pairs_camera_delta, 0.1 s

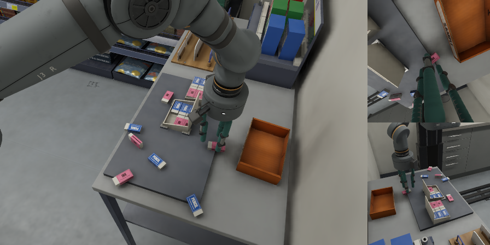R 85 46 712, -5 62 78, 99 14 -5, 44. Camera 1483, 4 -62 -78

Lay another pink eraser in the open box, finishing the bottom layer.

position x=+0 y=+0 z=+0 rotation rx=+0.1 ry=+0.2 rz=+0.0
